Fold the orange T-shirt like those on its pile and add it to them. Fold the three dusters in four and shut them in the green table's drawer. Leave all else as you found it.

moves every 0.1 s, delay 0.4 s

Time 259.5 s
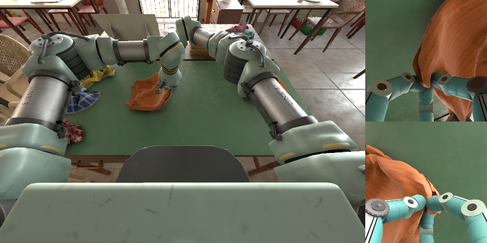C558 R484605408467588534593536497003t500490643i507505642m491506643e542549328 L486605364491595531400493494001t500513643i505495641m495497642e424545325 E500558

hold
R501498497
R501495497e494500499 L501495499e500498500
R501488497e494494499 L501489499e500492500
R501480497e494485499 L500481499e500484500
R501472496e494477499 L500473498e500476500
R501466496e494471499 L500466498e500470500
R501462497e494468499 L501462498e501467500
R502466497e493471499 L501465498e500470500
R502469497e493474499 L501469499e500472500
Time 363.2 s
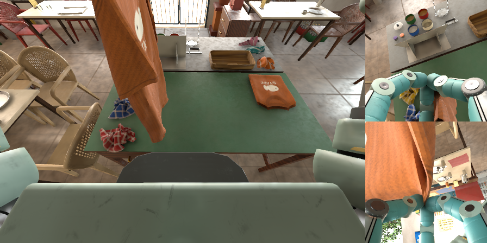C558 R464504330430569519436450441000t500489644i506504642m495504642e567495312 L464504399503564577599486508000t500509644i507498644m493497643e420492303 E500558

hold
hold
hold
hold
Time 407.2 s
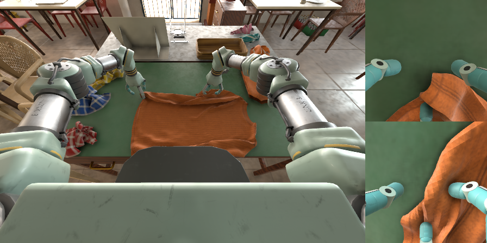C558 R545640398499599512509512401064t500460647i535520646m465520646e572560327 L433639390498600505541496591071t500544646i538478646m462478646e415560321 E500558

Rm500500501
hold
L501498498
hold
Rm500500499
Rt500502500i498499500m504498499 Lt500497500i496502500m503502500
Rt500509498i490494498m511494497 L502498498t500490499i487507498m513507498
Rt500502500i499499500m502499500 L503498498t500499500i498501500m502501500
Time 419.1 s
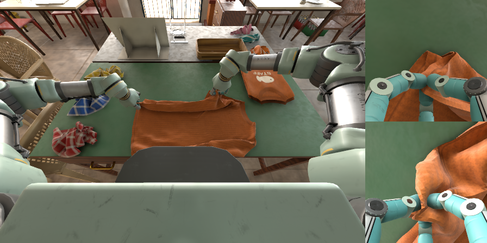C558 R549627382500596528509528404004t500489643i509503643m491504643e599545319 L436632363500591541541463583001t500509642i507497642m493496642e382557299 E500558

R497519526
R498519521
R498516515500500500500
R499510508 L500498499
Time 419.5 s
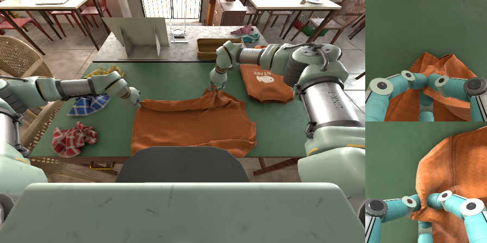C558 R547630392500599517509517402004t500489643i509503643m491504643e586549325 L437632364500591541541463583001t500509642i507497642m493496642e382557300 E500558

hold
hold
hold
hold
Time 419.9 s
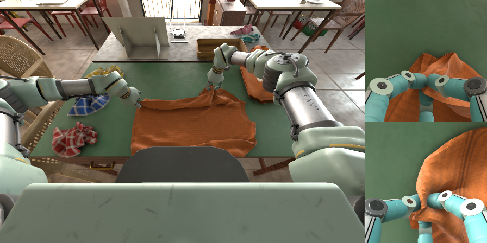C558 R546637399500599516509516402004t500489643i509503643m491504643e575556327 L437632364500591541541463583001t500509642i507497642m493496642e383557300 E500558

hold
hold
hold
R502498497
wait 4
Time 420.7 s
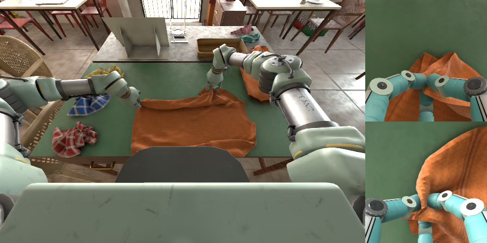C558 R546638400500599516509516402004t500489643i509503643m491504643e573558328 L436631364500591541541463583001t500509642i507497642m493496642e382557300 E500558

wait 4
Rt500520488i473487479m527486479
R500498499t500510495i485493491m515492491
Rt500495502i503504501m497503501
Rt500490503i509507503m491506503
Rt500489503i510508503m490507503
Ri509506503m491506503
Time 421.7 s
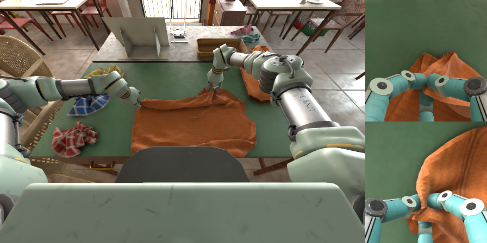C558 R546637400500599516509516402004t500489643i509503643m491504643e573558328 L436631364500591541541463583001t500509642i507497642m493496642e382557300 E500558

Rt500498501i503502502m497503502
Rm500500501
Rt500497500i502501500m498501500
Rt500497500
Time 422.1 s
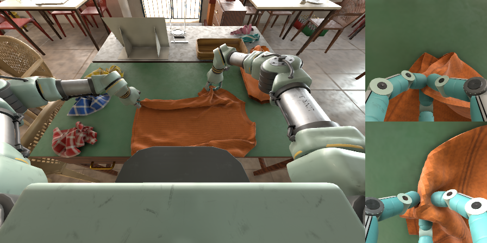C558 R546637400500599516509516402021t500481646i516509645m484509645e573558328 L437631364500591541541463583001t500509642i507497642m493496642e382557300 E500558

hold
hold
Rt500496500i504502500m496502500
hold
hold
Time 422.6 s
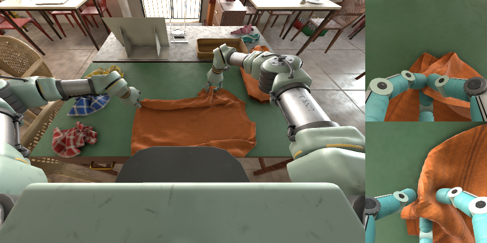C558 R546637400500599516509516402031t500476647i520512647m480512647e573558328 L436631364500591541541463583001t500509642i507497642m493496642e382557300 E500558

hold
R501498498t500496500i504502500m496502500
hold
hold
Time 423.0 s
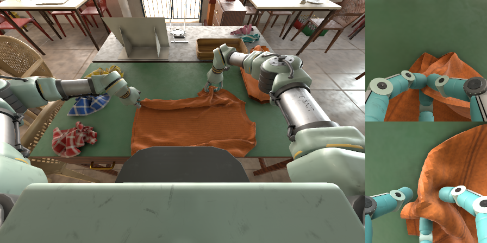C558 R546637400500599516509516402039t500472647i524514647m476514647e573558328 L436631364500591541541463583001t500509642i507497642m493496642e382557300 E500558

hold
Rt500496500i503502500m496502500
hold
hold
hold
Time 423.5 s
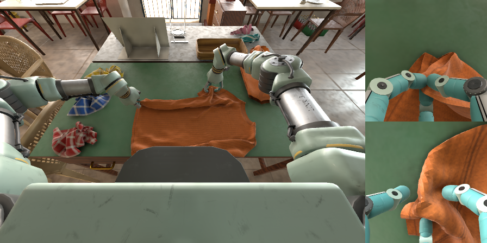C558 R546637400500599516509516402048t500468647i528516647m472516647e573558328 L436631364500591541541463583001t500509642i507497642m493496642e382557300 E500558

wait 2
R501496497t500496500i503502500m497502500
R502494497
R505486495t500494500i505503500m495503500
R509475492
R512466490t500497500i504502500m497502500
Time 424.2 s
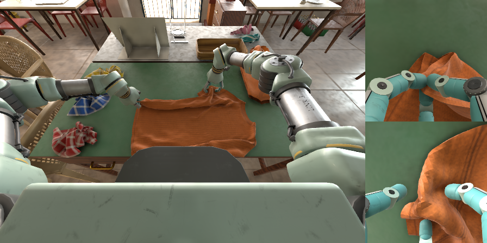C558 R546637400500599516509516402055t500464647i531517647m469518647e573558328 L436631364500591541541463583001t500509642i507497642m493496642e382557300 E500558

R512463488501500500500
R510464488502500500500
R509465488503500500500
R507468488503500500500
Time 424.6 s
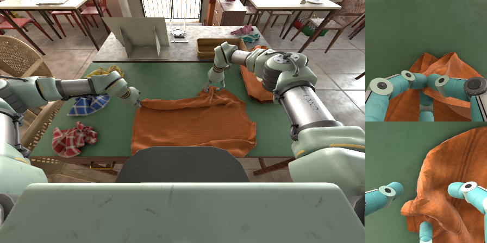C558 R547634399500599516509516402065t500459647i535520647m464520647e575555327 L437632364500591541541463583001t500509642i507497642m493496642e382557300 E500558

R505473490503500500500
R503480492
hold
hold
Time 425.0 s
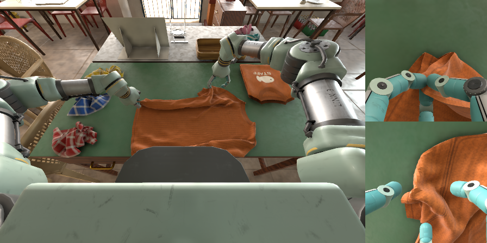C558 R551623396500598518509518402069t500457647i537521647m463521647e584546325 L436631364500591541541463583001t500509642i507497642m493496642e382557300 E500558

hold
hold
R494501503501497501500t500502499i498499499m502499499
R486504508501494501500t500503500i497498500m503498500
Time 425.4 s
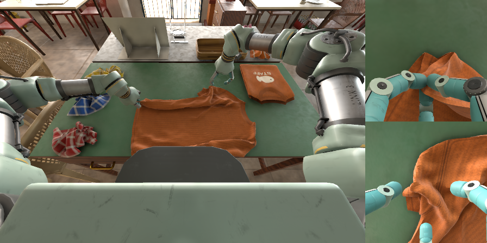C558 R552615394500598521509521403069t500457647i537521647m463521647e589541323 L436631364500591541541463583001t500509642i507497642m493496642e382557300 E500558

R475509515501490501500t500508499i490495498m510495498
R468512520500487500500t500503500i497499500m503499500
R465515522500485501500t500506499i493496499m507496499
R467516521501483501500t500514497i484491495m516491495
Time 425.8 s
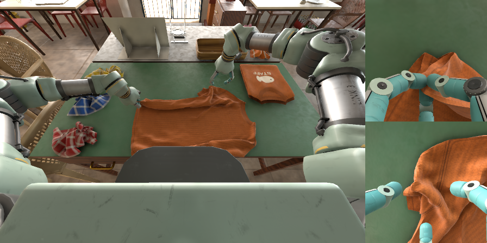C558 R551615395499598521511521403067t500458646i536521647m464521647e589541323 L436631364500591541541463583001t500509642i507497642m493496642e382557300 E500558

R471517517501483501500t500502500i497498500m503498500
R477517514501483501500t500510497i488493496m512493496
R483517510501483501500t500497502i505503503m494503503
R488518506501484501500
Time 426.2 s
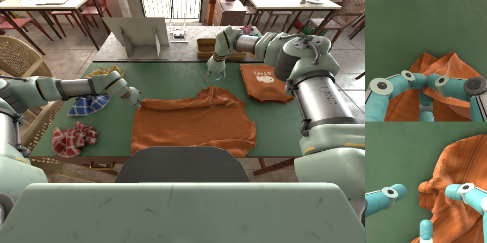C558 R541620401496598520524521405053t500465646i530517646m471517646e578546327 L436632364500591541541463583001t500509642i507497642m493496642e382557300 E500558

R494519502501488501500m493504503
R498520499501493500500
R502521496501497500500
R504520495
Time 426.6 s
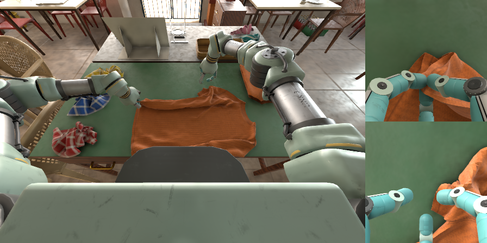C558 R533627407490598519544522413040t500471646i524514646m476514646e562555329 L437631364500591541541463583001t500509642i507497642m493496642e383557300 E500558

R505519494
R505517493
R504515493
R505512493
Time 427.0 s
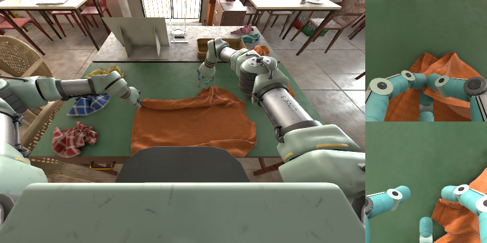C558 R532633407489597519549522416046t500469647i526515647m473515647e558560329 L437631364500591541541463583001t500509642i507497642m493496642e383557300 E500558

R505508493
R504506494
R503502495
hold
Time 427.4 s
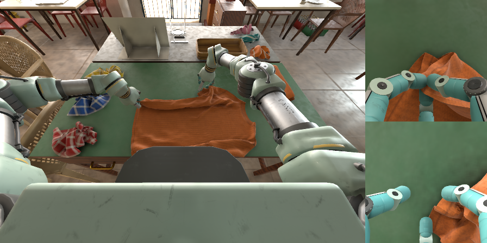C558 R533639406489597519549523416046t500469647i527515647m473515647e558563328 L437631364500591541541463583001t500509642i507497642m493496642e382557300 E500558

R501498496
hold
hold
hold
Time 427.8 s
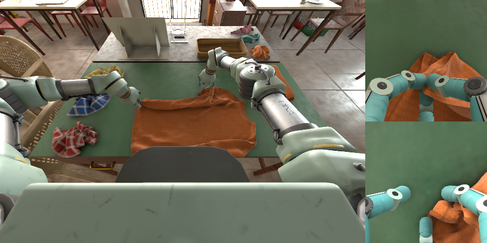C558 R534642406489597519549523416046t500469647i527515647m473515647e559565328 L437631364500591541541463583001t500509642i507497642m493496642e383557300 E500558

hold
R501498496
R501498495
R501498494
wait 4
R502498496t500503499i497498499m503498499
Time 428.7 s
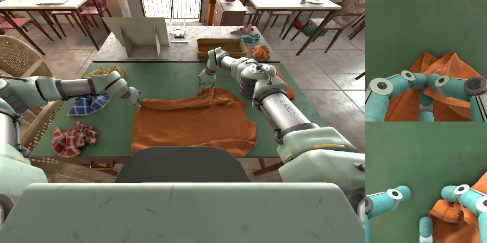C558 R534641405489597519549523416046t500469647i527515647m473515647e561565328 L437632364500591541541463583001t500509642i507497642m493496642e383557300 E500558

R502498495t500509497i488493496m512493496
R503499495t500502499i498499499m502499499
R503499494t500509497i488493495m512493495
Rt500499502i501501502m499501502
R502499494t500501502i500500502m500500502
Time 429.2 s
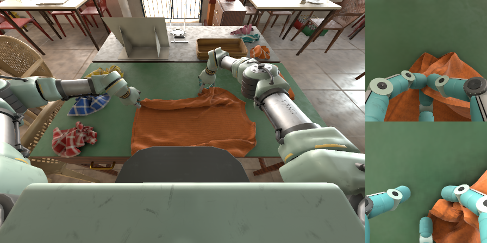C558 R534641405489597519549523416045t500469646i526515647m473515646e562564328 L437632364500591541541463583001t500509642i507497642m493496642e383557300 E500558

R502499494t500500502i502501503m499501503
Rt500503500i498499501m502499501
R502499495t500505500
Ri496498500m504498500
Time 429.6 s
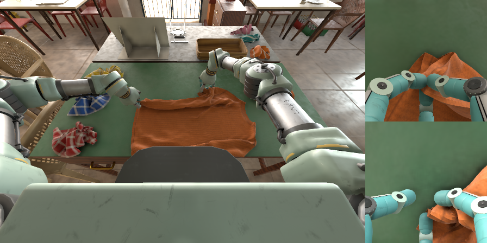C558 R535642404489597520549523416025t500477644i517510643m483510643e564564328 L437631364500591541541463583001t500509642i507497642m493496642e382557300 E500558

R502499496t500504500i497498500
R502498496t500502499i497498499m503499499
Rt500512495i485491492m514492492
Rt500503499i495498498m504498498
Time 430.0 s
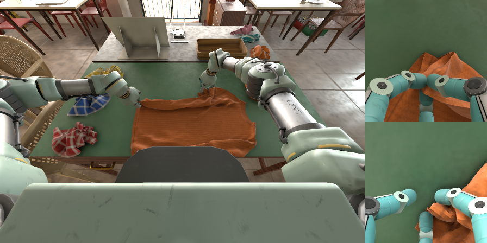C558 R535642403489597520549523416026t500478646i518510646m482510646e566564328 L437631364500591541541463583001t500509642i507497642m493496642e382557300 E500558

Rt500510496i487493493m513492493
Rt500496503i504503504m496503504
R501499497t500500501i499500501m500500501
Rt500508496i487494492m513494493
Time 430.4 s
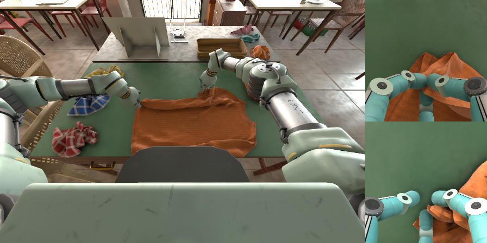C558 R535642403489597519549523416014t500484645i513507645m487507644e567563328 L437631364500591541541463583001t500509642i507497642m493496642e382557300 E500558

Rt500501500i499500500m501500500
Rt500507497i490495494m510495495
R501498497t500495503i502503502m497503502
R501498496t500507497i488495493m511495494
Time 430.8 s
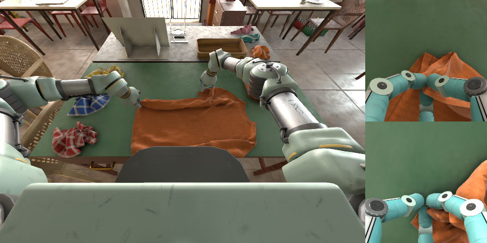C558 R535642403489597520549523416007t500487645i509505645m490505644e567563328 L437631364500591541541463583001t500509642i507497642m493496642e382557300 E500558

Rt500497503i504504503m496504503
Rt500504498i492497496m508497496
Rt500497503i504504503m496504503
Rt500505498i492496496m508496496
Rt500499502i500501502m499501502
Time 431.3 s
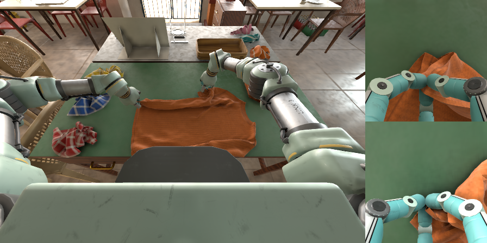C558 R536642403489597519549523416002t500490644i508503644m491503644e567563328 L437631364500591541541463583001t500509642i507497642m493496642e382557300 E500558

Rt500505497i492497496m507497496
Rt500513493i482491488m518491489
Rt500501500i497500499m502500499
Rt500509495i484493490m515493491
Rt500519487i472486477m527486478
Rt500525481i466482468m533483469
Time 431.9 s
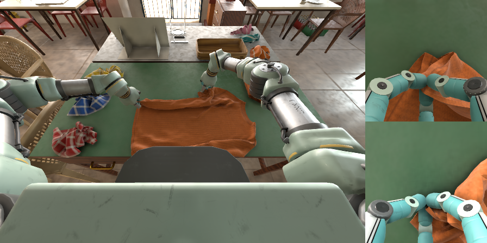C558 R536642402489597520549523416002t500491645i508504646m491504645e568563328 L437631364500591541541463583001t500509642i507497642m493496642e382557300 E500558

Rt500524482
Rm531483470
Ri468482469m531483471
Rt500523483
hold
Rt500498503i503502502m496503502
hold
Rt500499503
Rt500503501m498501501
Rt500504500m499501501
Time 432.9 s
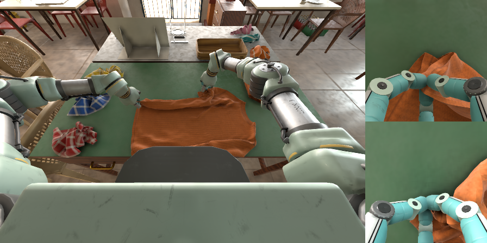C558 R536642402489597520549523416000t500495643i506503645m494503644e568563328 L437631364500591541541463583001t500509642i507497642m493496642e382557300 E500558

R501499498t500505500
Rt500505497i493496496m506497497
R501499498t500517489i478487485m521488486
Rt500526480i467480471m532481473
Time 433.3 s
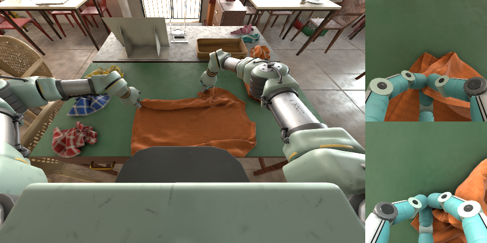C558 R536642402489597520549523416002t500495647i509506647m490506646e568563328 L437631364500591541541463583001t500509642i507497642m493496642e382557300 E500558

R501498498t500529477i466478466m533480468
Ri468478467m531480469
Rt500528478
Rm531480470
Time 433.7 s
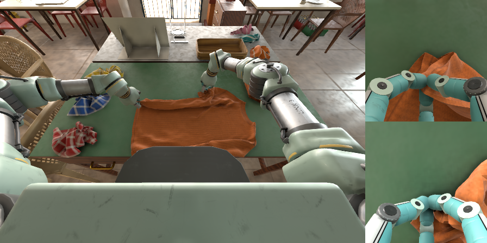C558 R536642403489597520549523416000t500497646i506506646m493505645e567563328 L437631364500591541541463583001t500509642i507497642m493496642e382557300 E500558

R500497498t500524482i472481474m527482476
R499496499t500511492i485488489m515489490
R498494500t500492499i503498499m498499500
R497491501t500493501i503499501m498500502
R496490500t500488501i509504501m492505502
R496489499t500495501i504502501m497503501
R497489498t500490500i510506500m491506500
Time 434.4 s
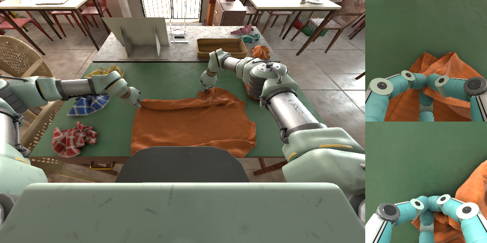C558 R535642403489597520549523416000t500496646i505505645m493505645e567563328 L436631364500591541541463583001t500509642i507497642m493496642e382557300 E500558

R498488498t500497500i503501500m498501500
R499488497t500491500i508505500m492505500
R499489496t500497500i502501500m498501500
R499489495t500491500i509505500m491505500
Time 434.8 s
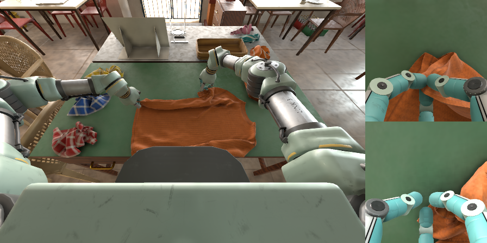C558 R534639404489597520549523416012t500486647i512507646m488507646e565562328 L437632364500591541541463583001t500509642i507497642m493496642e383557300 E500558

R499488495t500497500i503502500m497501500
R499488495t500491500i509505500m491505500
R500488494t500497500i502501500m497501500
R500490493t500491500i508505500m491505500
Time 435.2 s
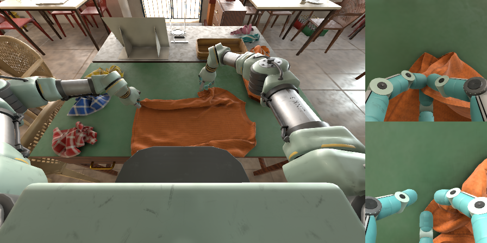C558 R533636404489597520549523416026t500478647i518510646m483510646e566560328 L437631364500591541541463583001t500509642i507497642m493496642e382557300 E500558

R501491494t500493500i507504500m493504500
R501493495
hold
hold
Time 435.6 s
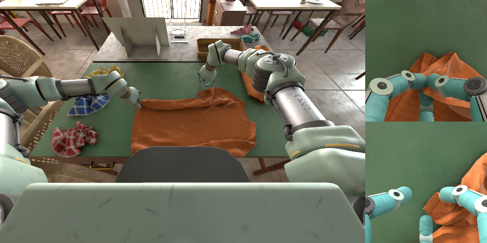C558 R533633403489597520549523416041t500471647i524514646m476514646e568557328 L437631364500591541541463583001t500509642i507497642m493496642e382557300 E500558

hold
R499501494498500497500
R498503490496500493500
R496506486494500488500t500505499i495497499m506497499
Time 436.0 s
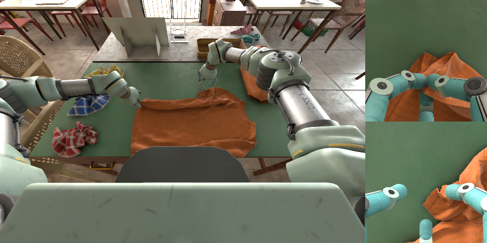C558 R533631402489597520549523416055t500464647i531518646m469518646e570556328 L436631364500591541541463583001t500509642i507497642m493496642e382557300 E500558

R496509484492501484500t500502500i498499500m502499500
R497511486492501484500t500506499i493496499m507496499
R498511489494501487500t500499501i501500501m499501501
R499511492496501492500i501501501
R501511494
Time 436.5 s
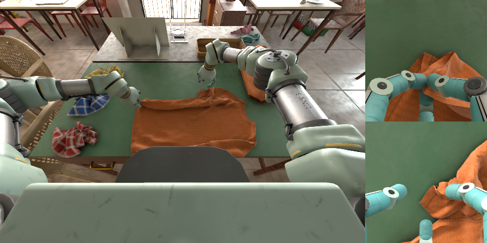C558 R532632400495599516550517415054t500465646i531518646m470517646e566555329 L436631364500591541541463583001t500509642i507497642m493496642e382557300 E500558

R502512496t500499500m498501500
R502511496
R502510496
R501507496
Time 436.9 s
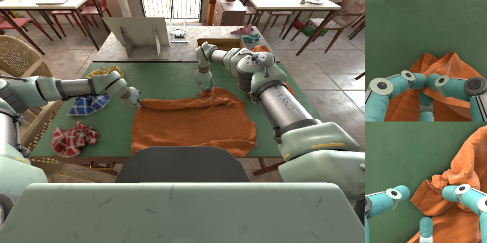C558 R532636396510599509551502414049t500467647i528516646m472516647e555558329 L437632364500591541541463583001t500509642i507497642m493496642e383557300 E500558

R501504497
hold
hold
hold
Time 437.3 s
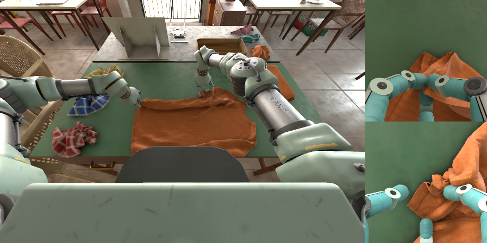C558 R532641396511599508551501414051t500466647i529517647m471517647e552561328 L437631364500591541541463583001t500509642i507497642m493496642e383557300 E500558

hold
Rt500501500i499499500
R502500497t500506498i493496498m506496498
Rt500504500i497498500m502498500
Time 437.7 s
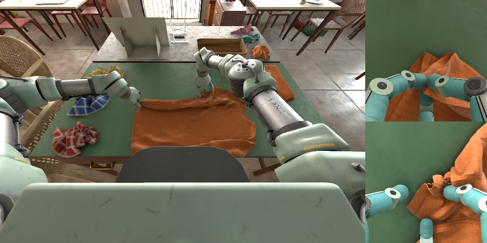C558 R532642396511599508551501414051t500466647i529517647m471517646e551562328 L437631364500591541541463583001t500509642i507497642m493496642e383557300 E500558

Rt500506499i493496498m507496499
Rt500515495i481489492m518489493
Rt500503499i496498499m503498500
Rt500508498i490494497m509494497
Rt500496502i505503503m495503503
Rt500502500i498499500m503498500
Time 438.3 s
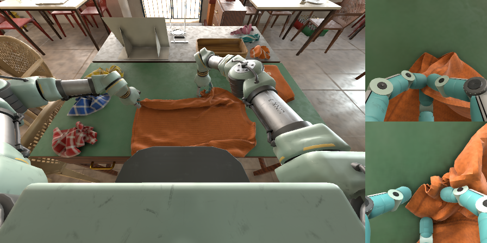C558 R532642396511599508551501414042t500471646i525514646m475515645e551562328 L437632364500591541541463583001t500509642i507497642m493496642e383557300 E500558

R502499497t500508498i490494496m511494496
Rt500517493i481489489m520488489
Rt500523488i474485481m526485481
Rt500515493i483490489m517491489
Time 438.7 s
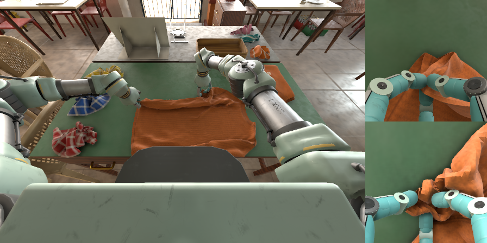C558 R532642396511599508551501414023t500479644i515509643m483510644e551562328 L437632364500591541541463583001t500509642i507497642m493496642e383557300 E500558

Rt500509497i488494494m513494494
Rt500507497i489495494m512495494
Rt500511495i485493491m516492491
Rt500514493i482491488m518491488
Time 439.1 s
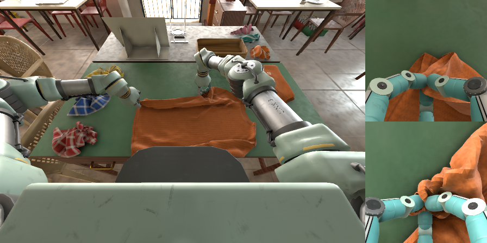C558 R532642396511599508551501414002t500489641i507503640m492503640e551563328 L437631364500591541541463583001t500509642i507497642m493496642e383557300 E500558

Rt500516491i479490485m521489485
Rt500521487i474487479m526486479
Rt500522485i473486477m528485477
hold
R501499496t500522485i473486477
Rm528485476
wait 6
R502499496
hold
hold
hold
R502494498
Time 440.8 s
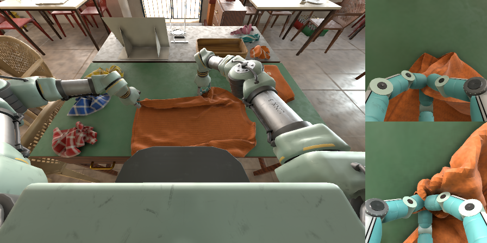C558 R532642396511599508551501414001t500490643i507502642m492503642e551563328 L437631364500591541541463583001t500509642i507497642m493496642e383557300 E500558

R502489499
R502481502
R503475503
R503471502502501501500
R504470499503502502500
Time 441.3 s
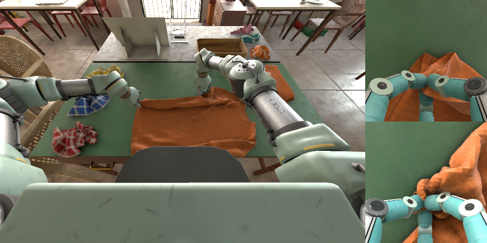C558 R532642396511599508551501414001t500490643i507502642m492503642e552562328 L437631364500591541541463583001t500509642i507497642m493496642e383557300 E500558

R506470497504503504500
R507470496505504505500
R508470496505505506500
R508471496506506506500
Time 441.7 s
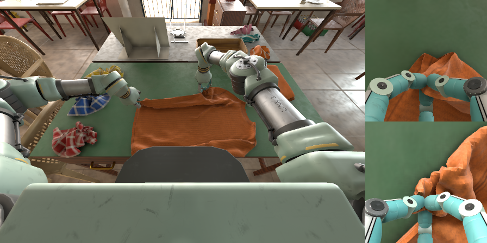C558 R533635398511599509550502414001t500490643i507502642m492503642e554556329 L437632364500591541541463583001t500509642i507497642m493496642e383557300 E500558

R509471496506506506500
R510472497506505506500
R510475497505504505500
R509480497503503504500
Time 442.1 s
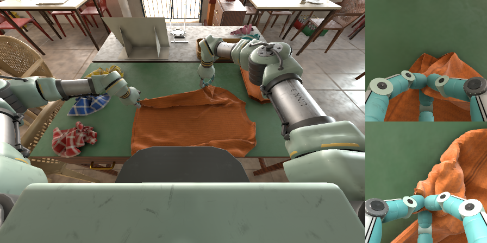C558 R534627398507599513547508412001t500490643i507502642m492503642e563550329 L437631364500591541541463583001t500509642i507497642m493496642e383557300 E500558

R506487497502502503500
hold
hold
hold
